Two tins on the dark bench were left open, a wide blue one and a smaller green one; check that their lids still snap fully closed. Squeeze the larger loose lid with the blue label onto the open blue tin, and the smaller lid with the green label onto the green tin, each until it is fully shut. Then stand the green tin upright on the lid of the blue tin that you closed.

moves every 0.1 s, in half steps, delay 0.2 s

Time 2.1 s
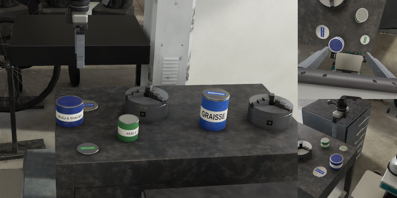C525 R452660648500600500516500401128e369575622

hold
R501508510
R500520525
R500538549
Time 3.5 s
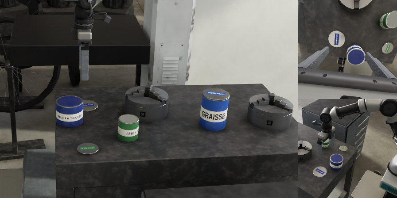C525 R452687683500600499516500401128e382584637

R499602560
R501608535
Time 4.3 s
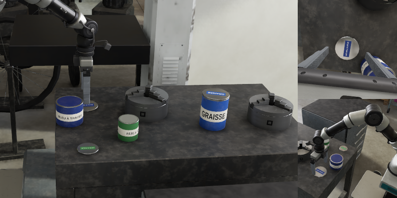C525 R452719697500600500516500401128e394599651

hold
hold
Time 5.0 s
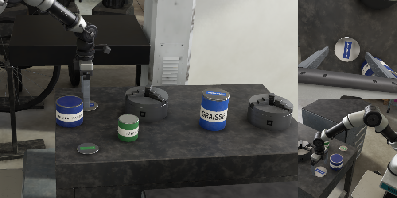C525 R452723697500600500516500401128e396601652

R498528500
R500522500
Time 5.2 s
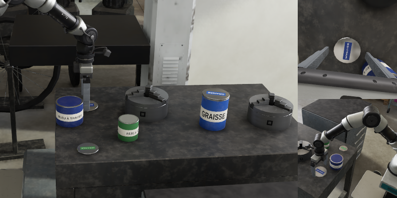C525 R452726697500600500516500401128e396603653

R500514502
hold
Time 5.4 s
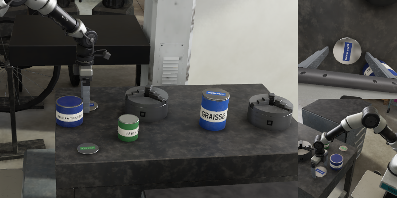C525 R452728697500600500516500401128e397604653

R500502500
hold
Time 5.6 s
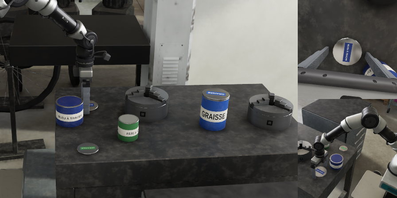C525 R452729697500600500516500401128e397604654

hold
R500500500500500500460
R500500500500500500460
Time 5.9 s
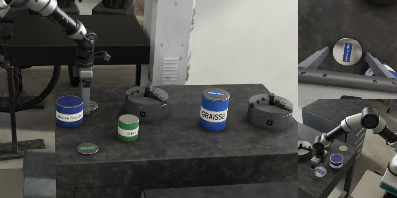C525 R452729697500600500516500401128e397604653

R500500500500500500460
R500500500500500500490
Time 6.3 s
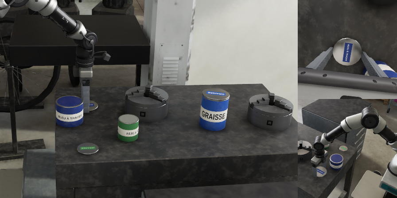C525 R452729697500600500516500401099e397604653

R500440500
R500412500
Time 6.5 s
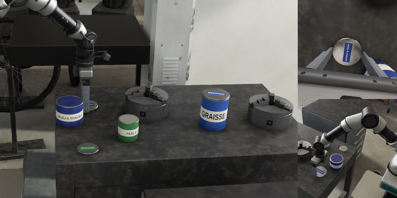C525 R452727697500600500516500401099e397603653

R498394492
R492386477
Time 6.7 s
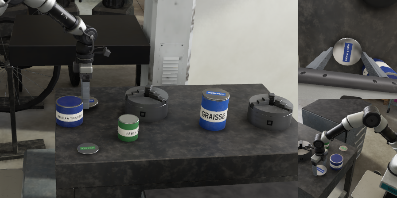C525 R452722697500600500516500401099e396602652

R484400454
R477426434
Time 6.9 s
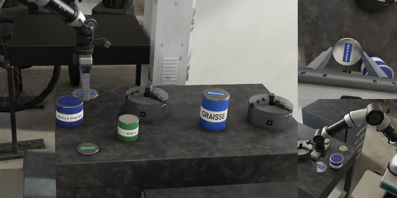C525 R451711696500600500516500401099e391595649

R475456426
R476478430
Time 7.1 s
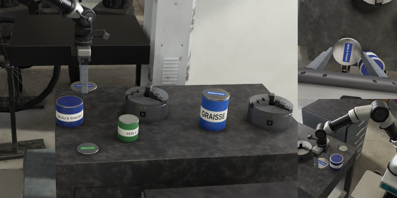C525 R450704693500600500516500401099e389593647

R483492449
R491498471
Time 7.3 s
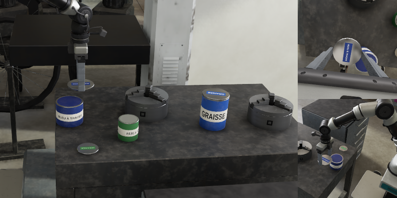C525 R448701686500600500516500401099e385588642

R497500488
hold
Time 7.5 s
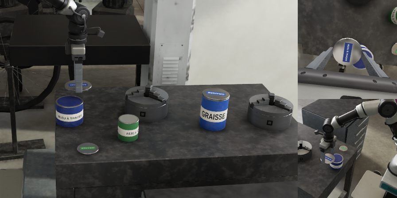C525 R446700681500600500516500401099e383585639

hold
hold
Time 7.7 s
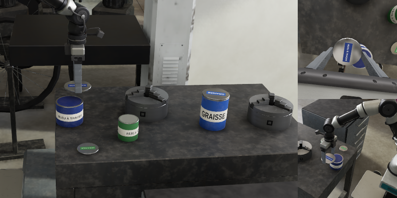C525 R446700681500600500516500401099e383585638

R494500483
R489502466
R482504445
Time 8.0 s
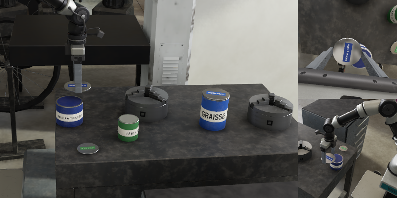C525 R446700681500600500516500401099e383585638

R479506435
R479510435
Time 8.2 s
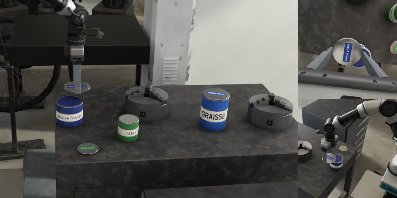C525 R445700677500600500516500401099e381583636

R481514441
R485520458
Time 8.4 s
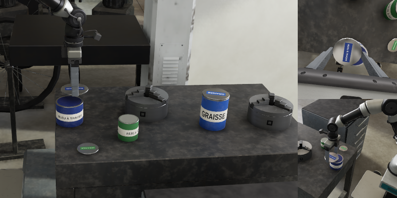C525 R443701672500600500516500401099e379582633

R491524473
R495524489
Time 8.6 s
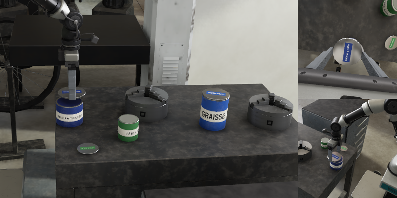C525 R442702668500600500516500401099e379581632

R499522494
R500516498
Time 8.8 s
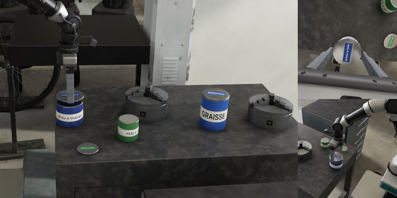C525 R441704665500600500516500401099e379581632

R500514500
hold
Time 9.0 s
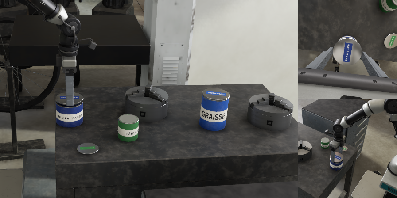C525 R441706665500600500516500401099e379581632

hold
hold
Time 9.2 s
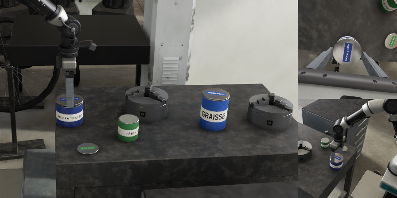C525 R441707665500600500516500401099e380581632

R500500500
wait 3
R500500500500500500511
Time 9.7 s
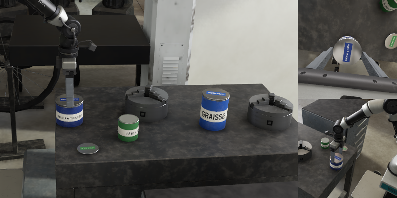C525 R441707665500600500516500401099e380581632

hold
hold
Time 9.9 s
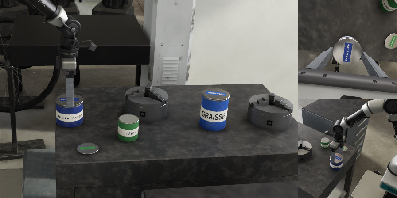C525 R441707665500600500516500401109e380581632

hold
R500496500
R500486500
R500480500
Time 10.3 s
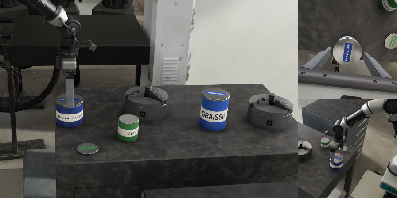C525 R441707665500600500516500401110e380581632

R500482500
hold
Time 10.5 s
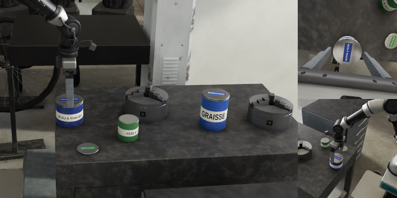C525 R441706665500600500516500401110e379581632

hold
hold
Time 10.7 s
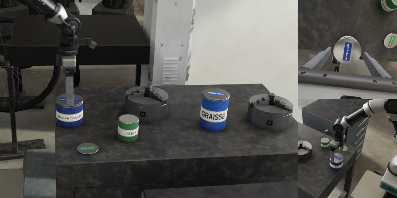C525 R441704665500600500516500401110e378581631

R500500500500500500460
R500500500500500500460
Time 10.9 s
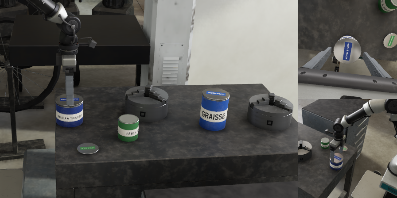C525 R441704665500600500516500401110e378581631

R500500500500500500460
hold
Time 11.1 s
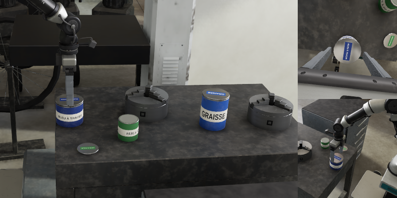C525 R441704665500600500516500401091e378581631

hold
R500506500
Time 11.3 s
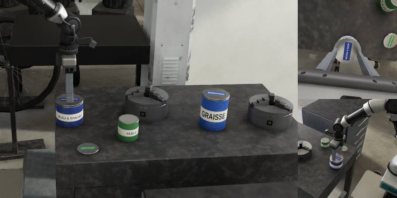C525 R441704665500600500516500401062e378581631

R500512500
R500520500
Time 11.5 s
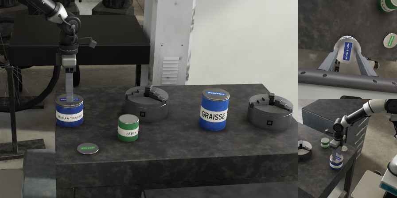C525 R441704665500600500516500401062e378581631

R500522500
R498522500
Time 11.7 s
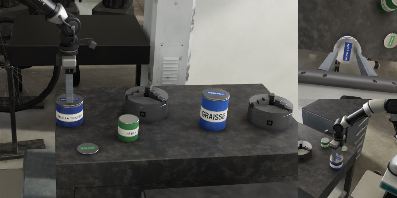C525 R441706665500600500516500401062e379581632

R498526499
R498532499
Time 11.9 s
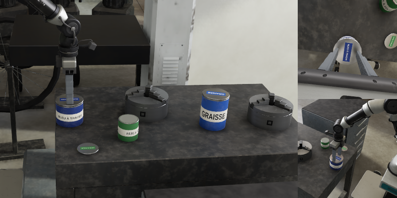C525 R441706665500600500516500401062e379581632

R498534499
R498536499
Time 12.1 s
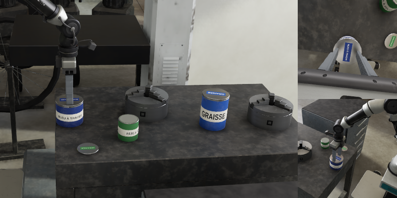C525 R441706665500600500516500401062e380581632

hold
hold
R500524498
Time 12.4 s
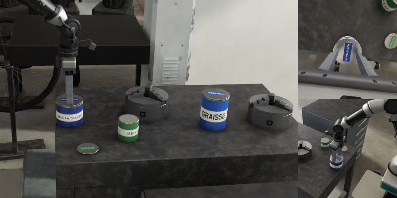C525 R441706665500600500516500401062e380581632

R500512500
R500496500
R500482500
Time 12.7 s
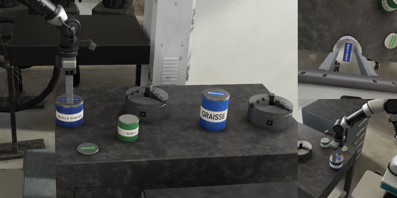C525 R441706665500600500516500401062e380581632

R500478500
hold
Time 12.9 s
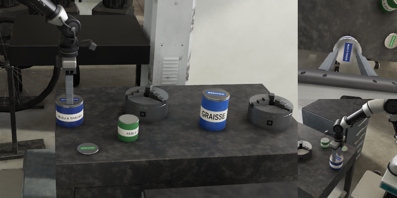C525 R441706665500600500516500401062e379581632

hold
hold
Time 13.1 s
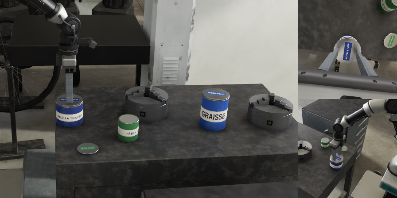C525 R441704665500600500516500401062e378581631

hold
R504486493500500500538
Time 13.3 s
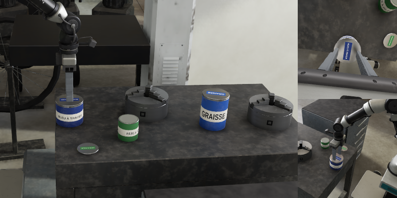C525 R441704665500600500516500401062e378580631

R509474479
R523472453
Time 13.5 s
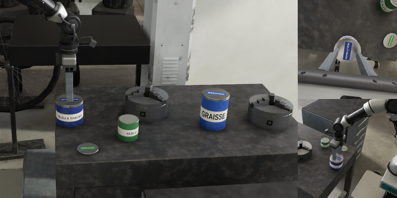C525 R441703664500600500516500401077e378580631

R535482425
R544494404
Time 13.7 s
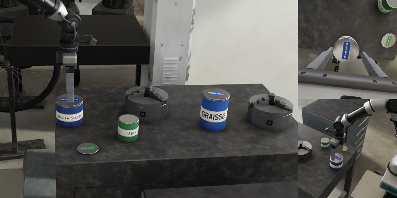C525 R442700661500600500516500401100e377580629

R547504393
R549510391
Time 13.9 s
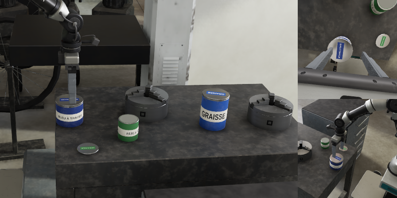C525 R446699654500600500516500401100e378579627

R551516390
R551520390
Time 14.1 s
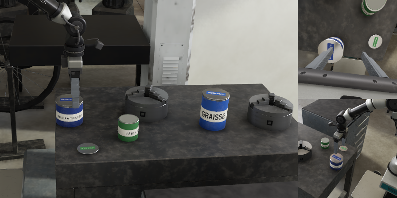C525 R450700644500600500516500401100e380580624

R549528391
R546540398
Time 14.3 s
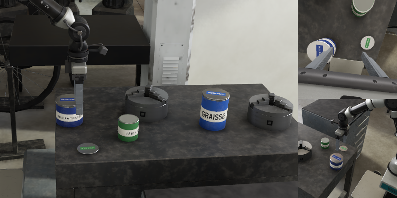C525 R454702635500600500517500401100e383581621

R541554407
R532568430
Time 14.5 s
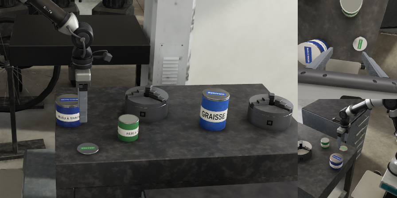C525 R458705626500600500516500401100e387583618

R521576453
R511572477
